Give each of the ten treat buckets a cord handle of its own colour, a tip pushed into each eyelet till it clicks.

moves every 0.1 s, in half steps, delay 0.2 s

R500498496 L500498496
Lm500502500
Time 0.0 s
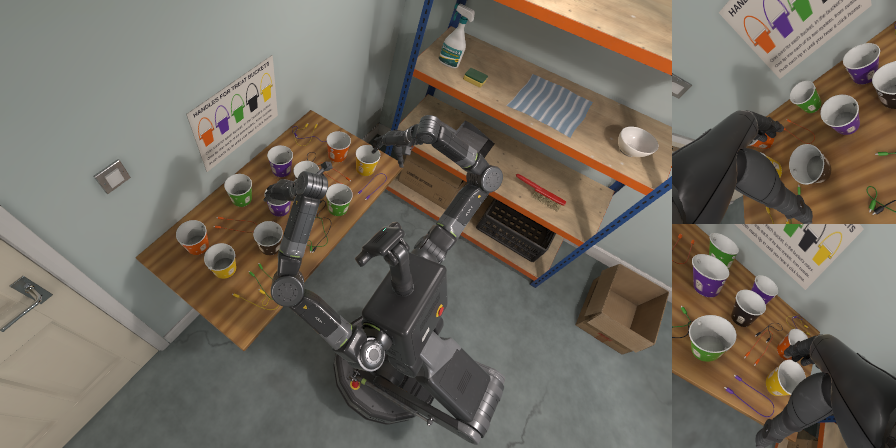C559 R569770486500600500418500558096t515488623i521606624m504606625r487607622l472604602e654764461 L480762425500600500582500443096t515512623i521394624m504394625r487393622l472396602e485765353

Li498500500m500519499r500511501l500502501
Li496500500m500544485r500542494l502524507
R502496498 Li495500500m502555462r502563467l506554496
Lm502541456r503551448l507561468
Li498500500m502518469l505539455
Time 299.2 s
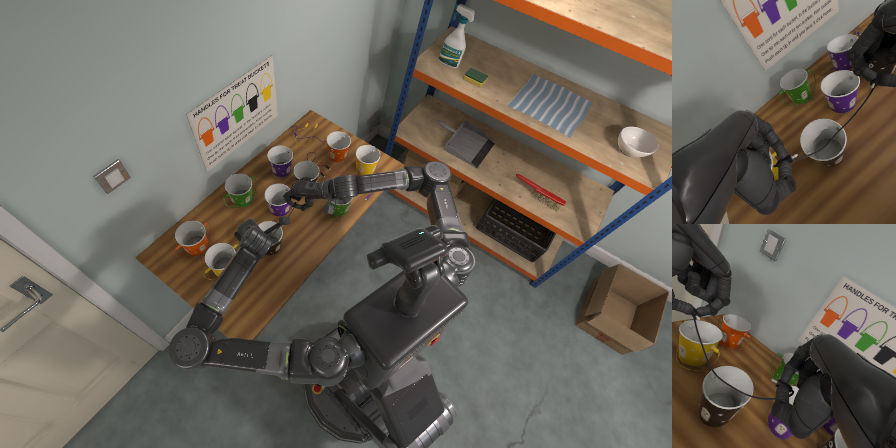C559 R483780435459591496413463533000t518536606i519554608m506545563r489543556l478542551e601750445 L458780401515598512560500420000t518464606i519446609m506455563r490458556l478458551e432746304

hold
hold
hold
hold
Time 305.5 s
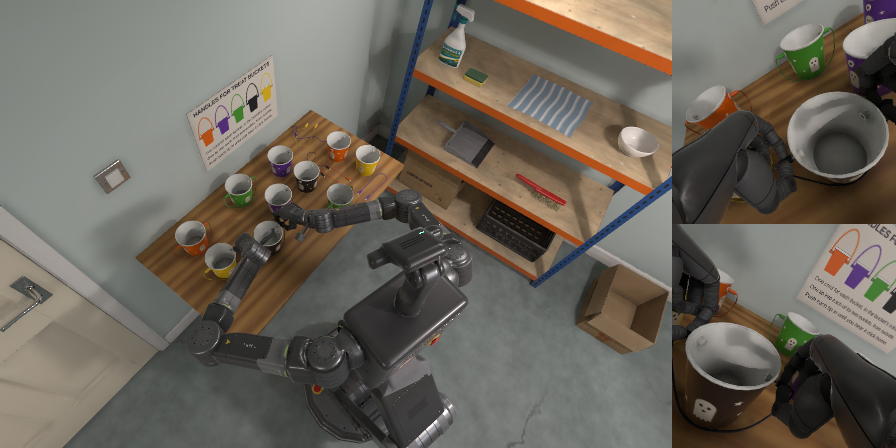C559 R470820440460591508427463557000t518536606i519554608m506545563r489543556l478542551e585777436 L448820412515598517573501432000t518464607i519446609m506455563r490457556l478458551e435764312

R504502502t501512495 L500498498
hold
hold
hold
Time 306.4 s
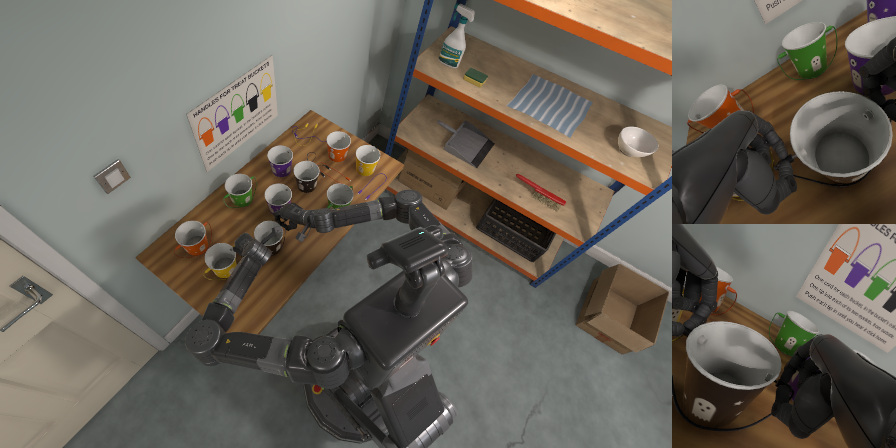C559 R470820441460591508427463557000t518536607i519554608m506545563r489543556l478542551e585778436 L448821412513598515575500434000t518464607i519446609m506455563r490457556l478458551e436764313

L506496504
hold
L504498502
hold
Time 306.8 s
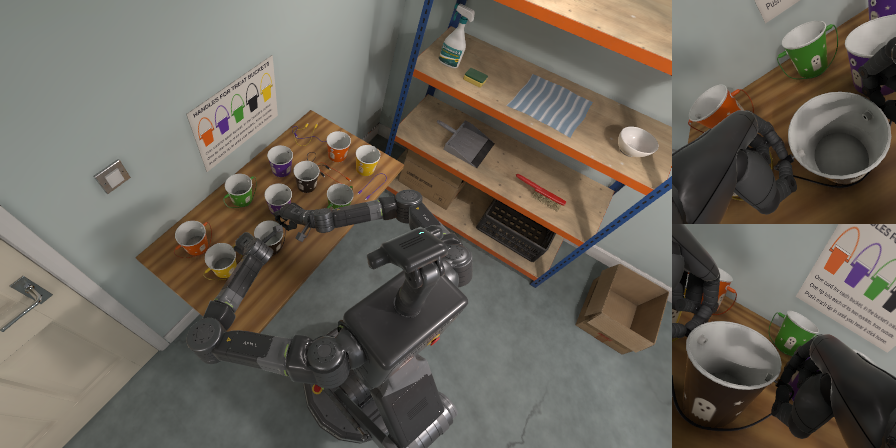C559 R470820441460591509427463557000t518536607i519554608m506545563r489543556l478542551e586778436 L448820413513598515575500434000t518464607i519446609m506455563r490457556l478458551e436764314

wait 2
R502496498500502502500t501515492i504483485 L504496500500496500500t502485491i504517486
R500496496500506502500t501516492i504482485 L506494500500494500500t502484491
R498496494 L506496502i504518485
R496498490 L508496506
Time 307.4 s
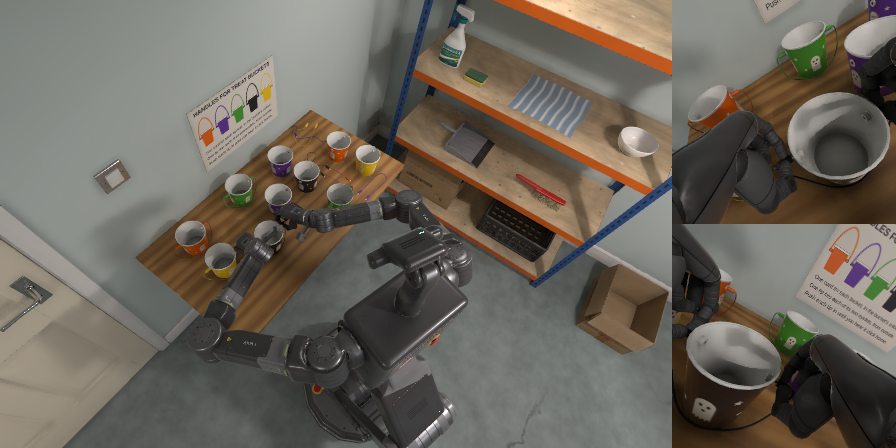C559 R470820441460591509427462557000t518536607i519554608m506545563r489543556l478542551e586778436 L448820413513598515575500434000t518464606i519446609m506455563r490457556l478458551e436765314

R494498488 L510498508
R492498486 L512496510e502494514
R492496484 L512496512
R492496484 L512496512
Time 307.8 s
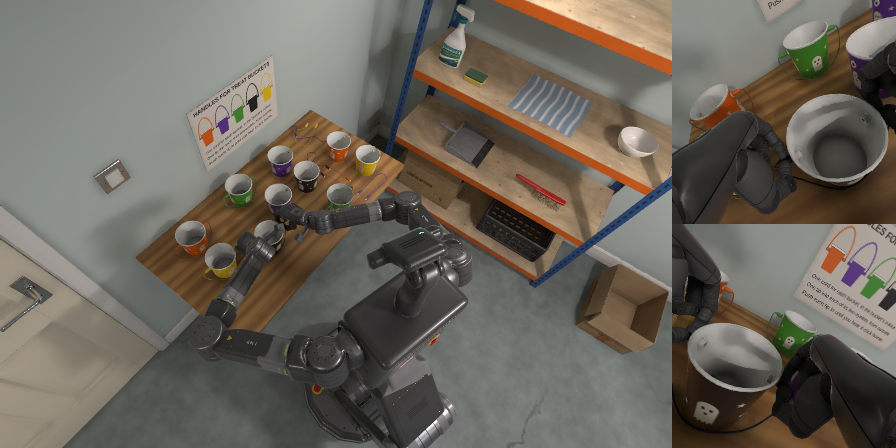C559 R470820440460591510429462559000t517536607i519554608m506545563r489543556l478542551e585779436 L449820414512598515577500436000t518464606i519446609m507455563r490457556l478458551e436765315

hold
R494496488500498500500
R498496490 L508496502
R500496494 L506496500
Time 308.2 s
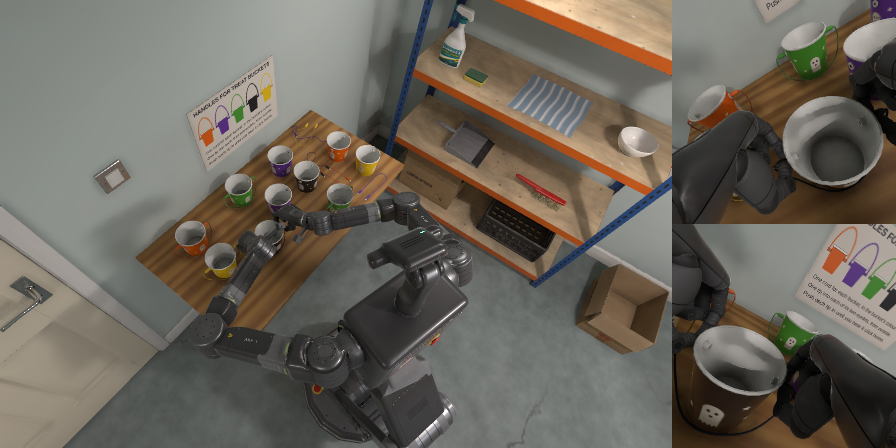C559 R469820439460591510429462560000t516536606i519554608m506545563r489543556l478542551e584779435 L450820415512598515577500436000t517464606i519446609m507455563r490457556l478458551e437764317

hold
L504496502
hold
Rt504516492
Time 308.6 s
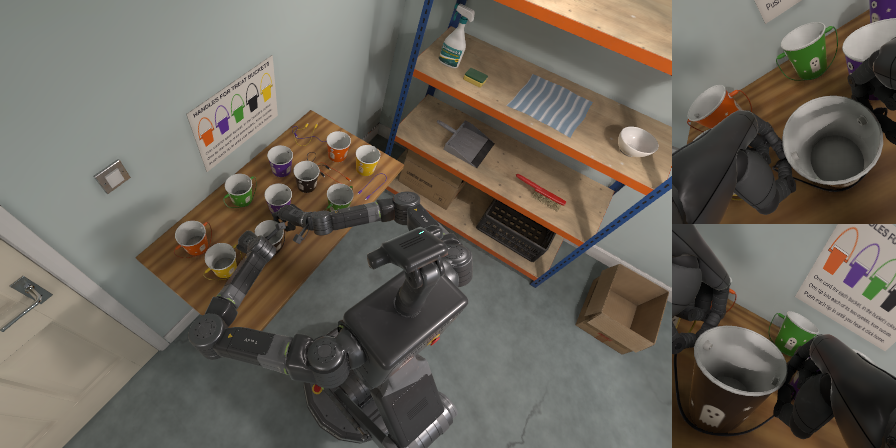C559 R469820439460591510429462559000t516536606i519554608m506545563r489543556l478542551e584779435 L450820415512598515577500436000t518464606i519446609m507455563r490457556l478458551e437764316

hold
hold
hold
hold
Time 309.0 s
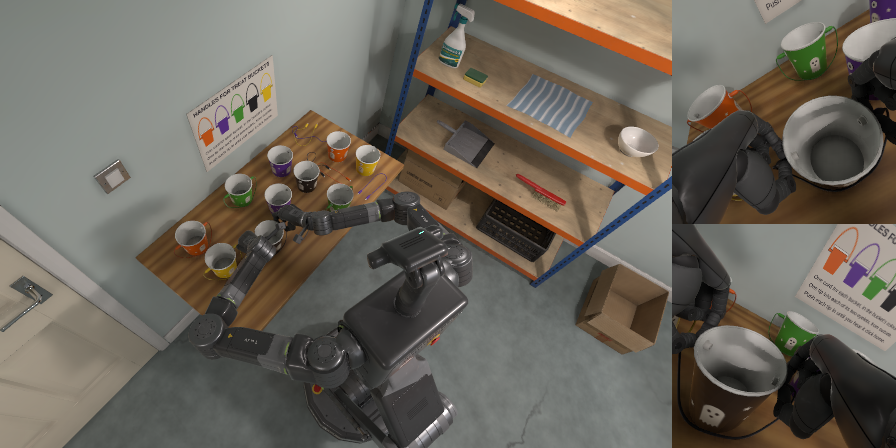C559 R469820439460591510429462559000t516536606i519554608m506545563r489543556l478542551e584779435 L450820415512598515577500436000t518464606i519446609m507455563r490457556l478458551e437764317

hold
hold
Rt504512494i503486489 Lt502488494i503514489
Rt501504498i501495497 Lt501496498i501505497
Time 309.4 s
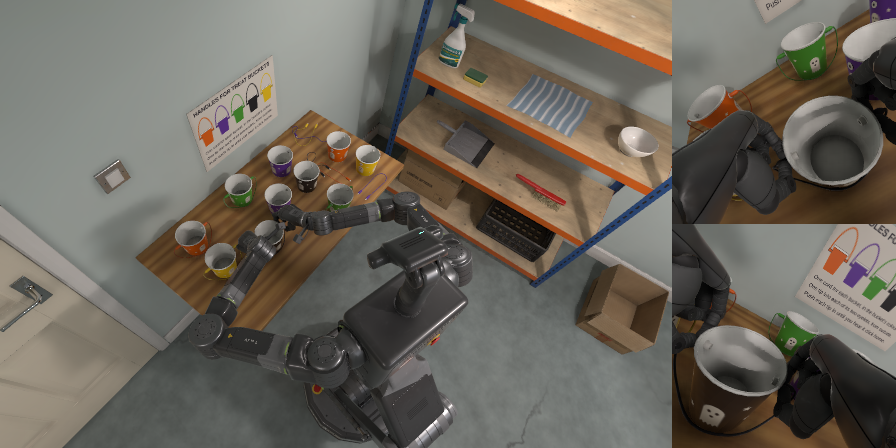C559 R469820439460591510429462559000t516536606i519554608m506545563r489543556l478542551e584779435 L450820415512598515577500436000t518464606i519446609m507455563r490457556l478458551e437764317

Rt500499500i500501500 Lt500501500i500499500
Rt500499500 Lt500501500
Rt500498500i500502500 Lt500502500i500498500
Rt500497501i500502500 Lt500503501i499498500
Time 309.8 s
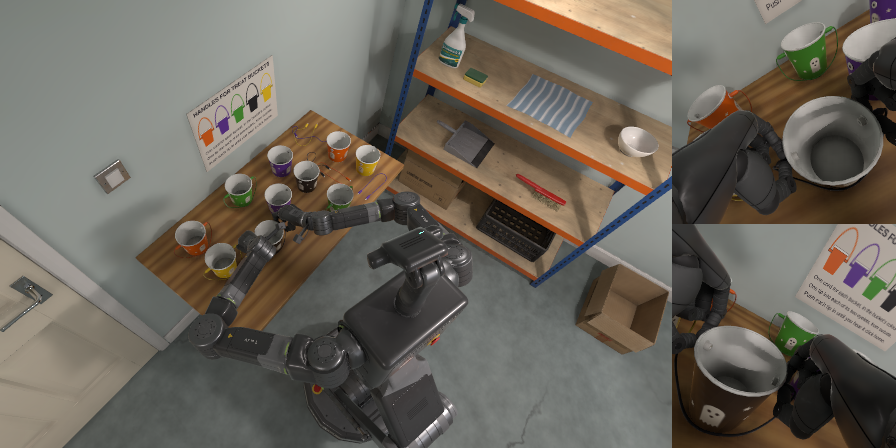C559 R469820439460591510429462559000t516535606i519555609m506545563r489543556l478542551e584779435 L450820415512598516577500436000t517465607i519445609m507455563r490457556l478458551e437764317

Rt500494500i499507499m500500502r500499501l500499501 Lt500506500i499493500m500500502r500501501l500501501
Rt501493500i499511499m500499506r500499502l501497503 Lt500508500i499489499m500501505r500501502
Rt502496499i499508499m500500506r500498506l500499504 Lt500504499i499492499m500500506r500502506l501502505
Rt501499500m500500506r500499504l501498504 Lm500500506r500501504l501501504
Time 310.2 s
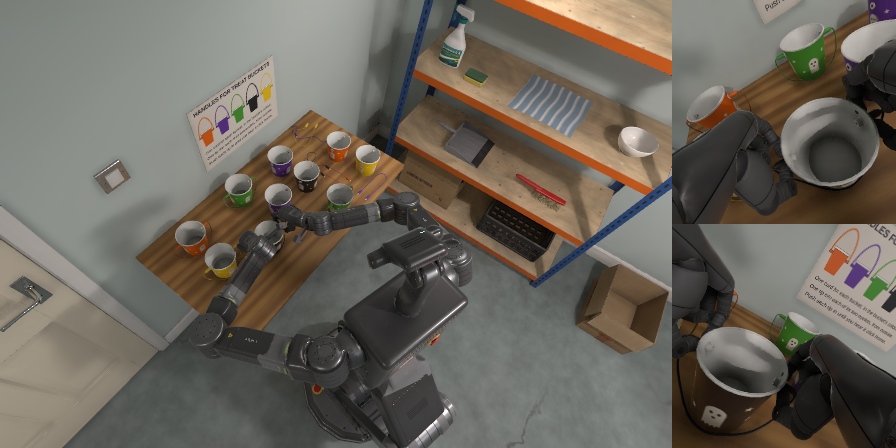C559 R469820438460591509428462559007t516530607i518560608m506545564r490543556l478541551e583779435 L450820415512598515577500436007t517470607i518440609m506455564r490458556l478459551e437764317

Rt501501500m500500505r500499507l501499506 Lt500498500m500500506r500503504l501502504
Rm500499504l501499504 Lt500499500m500501505r500502503l500500504
Rm500499503r500499503 Lr500501503
Rr500500502l500500501 L502494498l500500503
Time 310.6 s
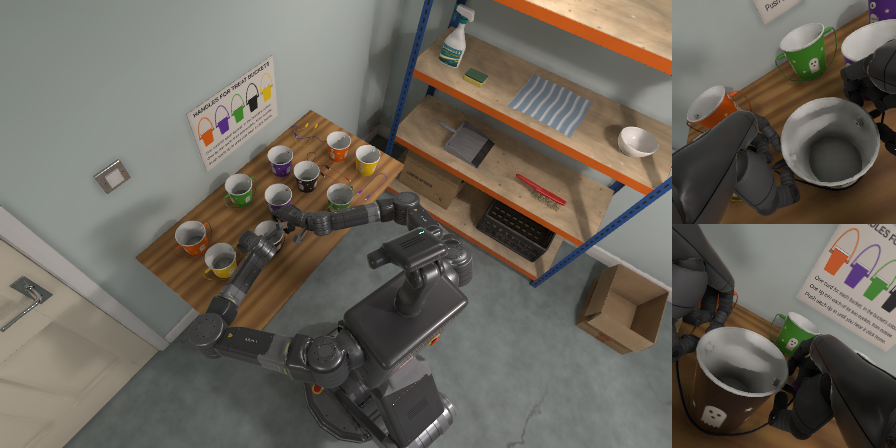C559 R469820439460591510428462559012t517528606i518566607m506544572r490541563l478539557e583779435 L450820415512598515577500436012t517472606i517434608m507456572r490460562l479461556e437764317

R502496500m500500501 L500490498r500499502
R504494500 L500476496
R504492502 L500464496
R504488502 L502450492500504500500r500500501
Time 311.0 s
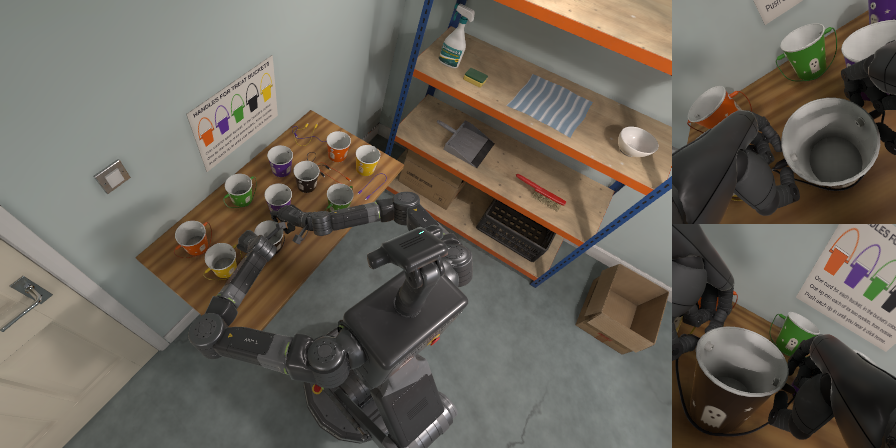C559 R469820439460591510428462559011t517528606i518566607m506543574r490541566l478539559e583779435 L450820415512598515577500436012t517472606i517434608m507457574r490461564l478461559e436764317

R504486502 L502444490500508502500
R504482500 L506444486502516502500
R502478500 L510454482502522504500
R502474500 L514468478502530506500
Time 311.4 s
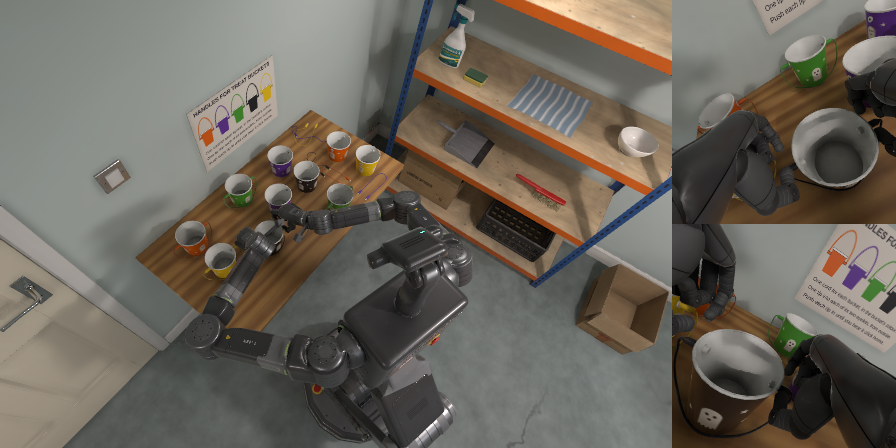C559 R469818439460591510428462559011t517528606i518566607m506543574r490541566l478539559e584778436 L450811414512598515575501434012t517472606i517434608m507457574r490460566l479461560e435760315

R502472500e498480508 L516480474502536506500e491482460
R504468500 L516488472502538506500e491482456
R504466500 L518488472504538506500
R506466498 L520488472504540506500
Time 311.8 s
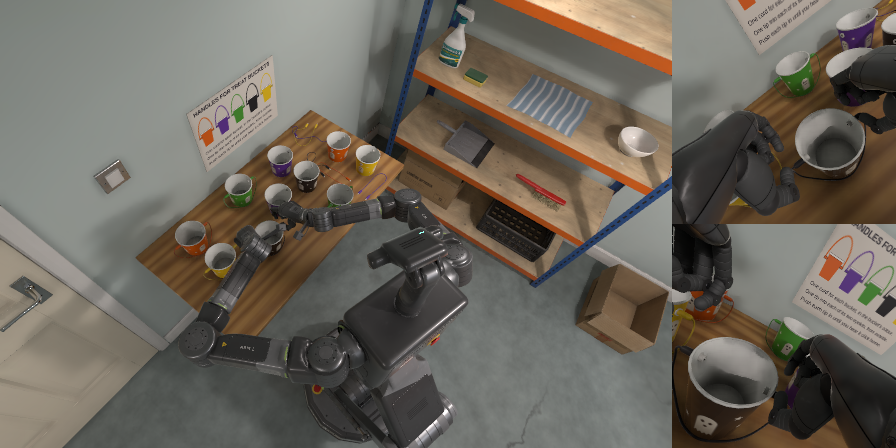C559 R469814439460591510428462559011t517528606i518566607m506543574r490541566l478539559e584776437 L452805409512598514561504421012t517472606i517434608m507457574r490460566l479461560e433757308

R508466494500500498500 L520488474504540506500
R510470488500498496500 L518488474502540506500
R512474480 L518490472502538506500
R516480472498496496500 L518488472504538506500
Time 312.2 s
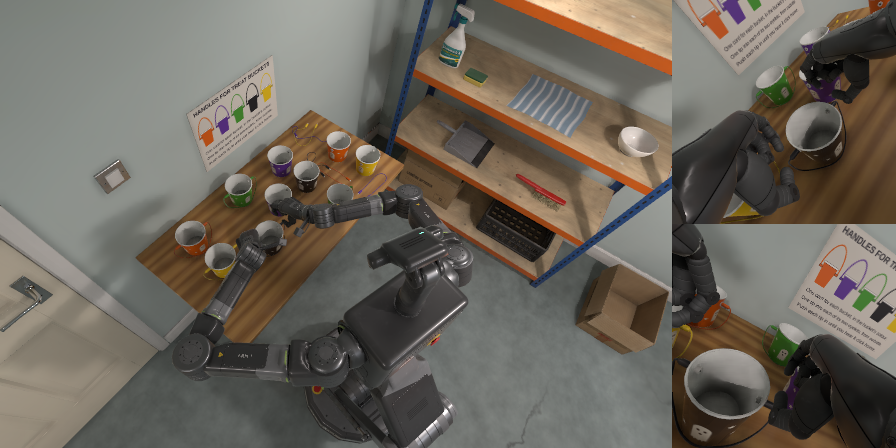C559 R470808439460591510428463559011t517528606i518566607m506543574r490541566l478539559e584772438 L455803404511598514537509408012t517472606i517434608m507457574r490460566l479461560e432754300

R517484468498496494500 L520488474504540506500
R519486466498496492500 L518488474504540508500
R519486466498496492500e498484506 L518488474502540508500
R519486466498496494500e498484506 L518488472502538506500
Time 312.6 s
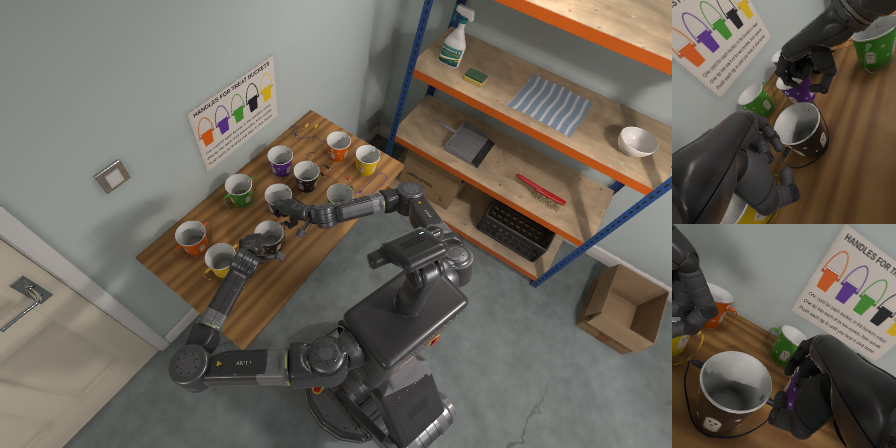C559 R472804434463593508426465558011t517528606i518566607m506543574r490541566l478539559e585770439 L458801399510599513511512401012t517472606i517434608m507457574r490460566l479461560e432752293

R519486466498496494500 L518490472502538506500
R519488466498496494500 L520490474504540506500e502490484
R519486466498496492500 L520488474502540506500
R519488466498494492500 L518488474502540506500
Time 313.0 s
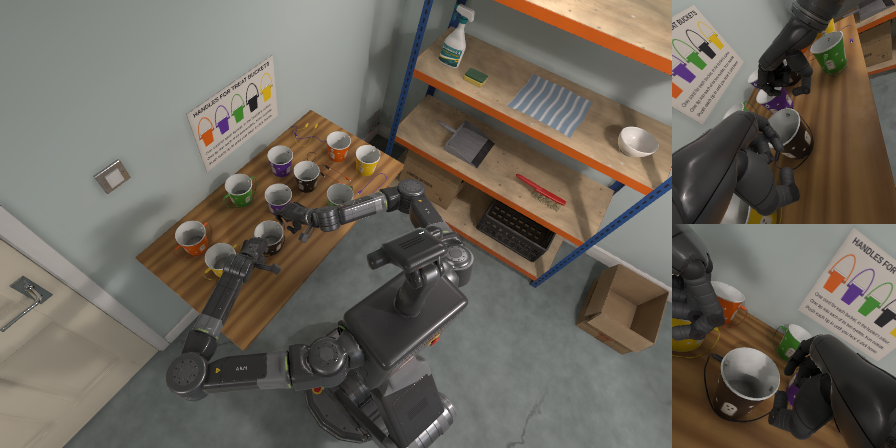C559 R476802427467594506423470556011t517528606i518566607m506543574r490541566l478539559e585767440 L461799393509599512484513402012t517472606i517434608m507457574r490460566l479461560e432751288

R517486464498494492500 L518490472502540506500
R517486466500496494500 L518492472502540506500
R517484464500496494500 L520494472500540506500
R519488466498496494500 L520496474500540504500
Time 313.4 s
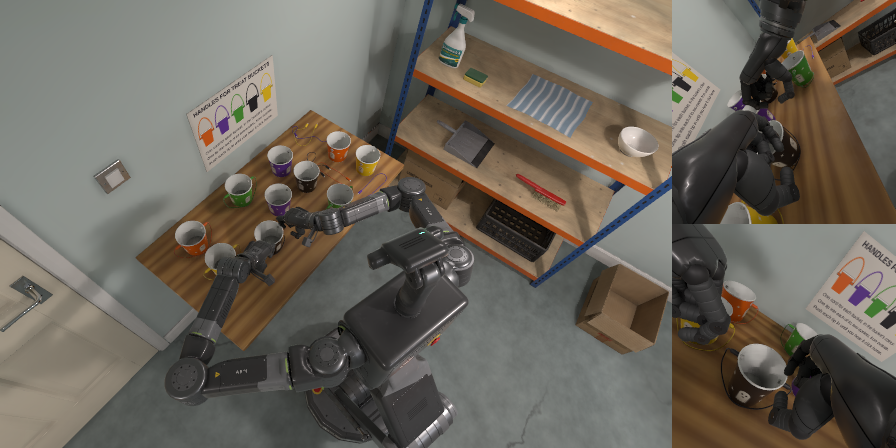C559 R479800420472596504420474554011t517528606i518566607m506543574r490541566l478539559e584765440 L464797388508599512458514411012t517472606i517434608m507457574r490460566l479461560e432750286

R519488466498496492500 L520496476498540504500
R519492466498496492500e490486502 L518498476496540504500
R519494464498496494500 L518498474496540504500
R519498466498496494500 L518500474498540504500e498498512
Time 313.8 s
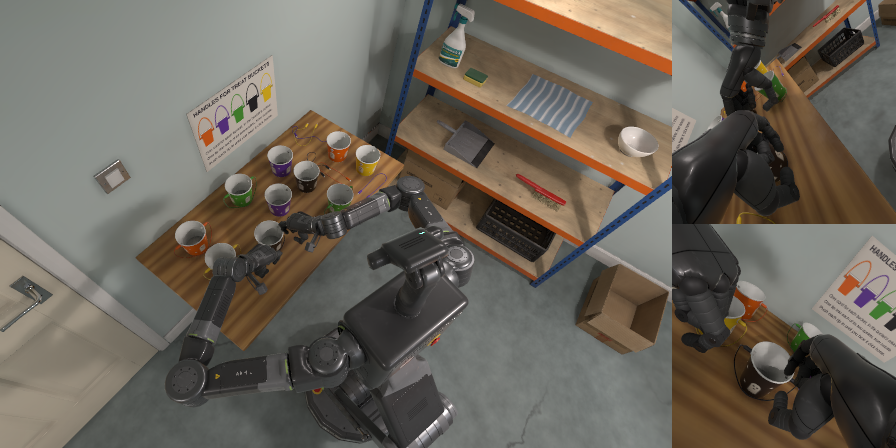C559 R483797412477597502417479552011t517528606i518566607m506543574r490541566l478539559e582763441 L468797382508599509432512428012t517472606i517434608m507457574r490460566l479461560e432751286

R519502466498496494500 L520498474498538504500
R519506464498494492500 L520498474496540504500
R519508464498494492500 L520500474496540504500
R519506466498496492500 L518500474496540504500
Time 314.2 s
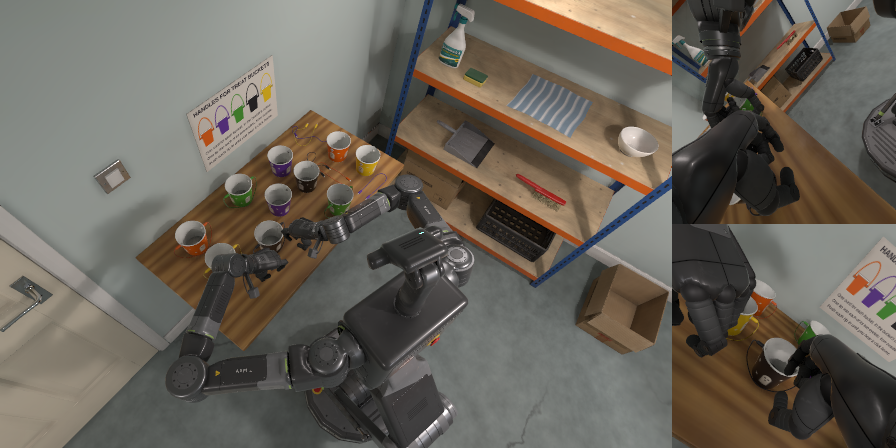C559 R486797406480598501415482550011t517528606i518566607m506543574r490541566l478539559e581762440 L471797377507600506417509446012t517472606i517434608m507457574r490460566l479461560e432751288

R519506466500496494500 L520500474496538504500
R519506466500496494500 L520498474496538504500
R519506464498496494500 L520498474496540504500
R519506464498496494500 L520498474496540504500
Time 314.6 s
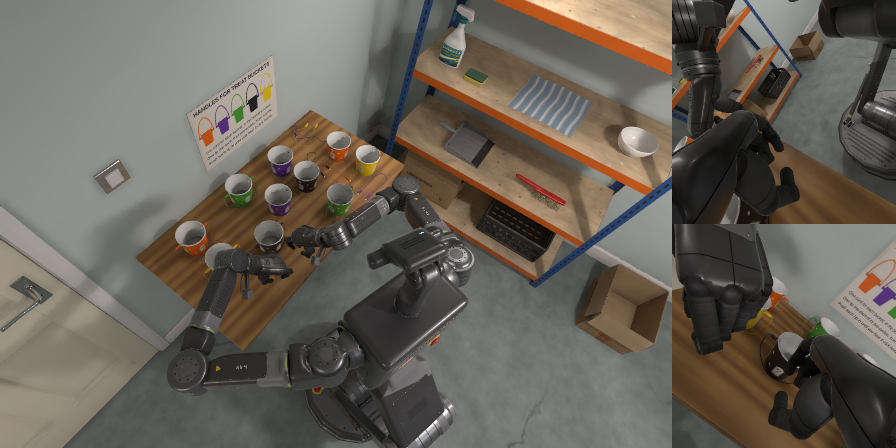C559 R489799399485599499413488547011t517528606i518566607m506543574r490541566l478539559e579763440 L474797372506600502405506470012t517472606i517434608m507457574r490460566l479461560e432751292

R519508464498496492500e486498496 L520500474496538504500e498494522
R519508466498496492500 L520500474496540504500
R519506466498496494500 L520500474496540504500
R519506464498496494500 L520498474496540504500
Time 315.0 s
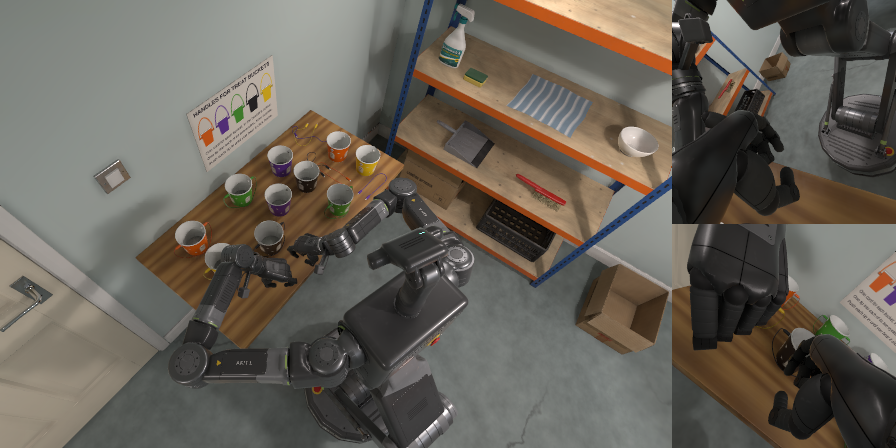C559 R493801392490599497411492545011t517528606i518566607m506543574r490541566l478539559e576764438 L477797366503600499400503497012t517472606i517434608m507457574r490460566l479461560e432751296

R519506464498494494500 L520498474496538504500
R517506468500496494500 L518498476498536502500
R516506474500496494500 L516500480498530502500
R512504482 L512500484498522502500
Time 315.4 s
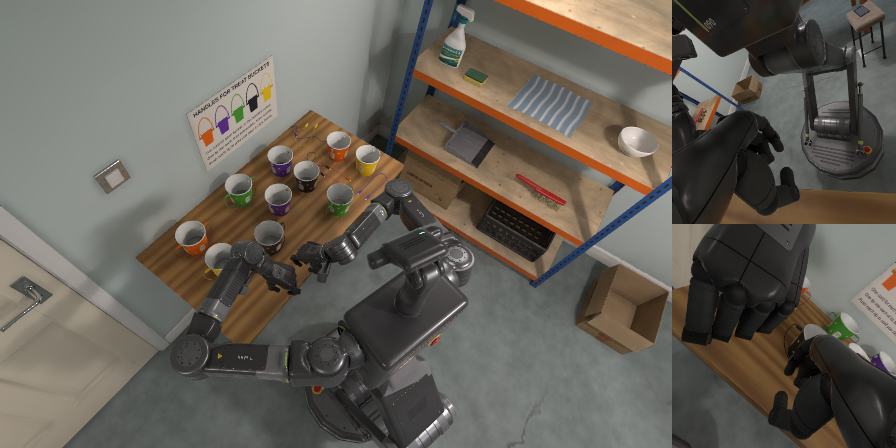C559 R496803385494600496409497542011t517528606i518566607m506543574r490541566l478539559e573765437 L480798361500600496403501524012t517472606i517434608m507457574r490460566l479461560e432751301

R510502486498498498500 L510498490498514502500
hold
L504498498
hold
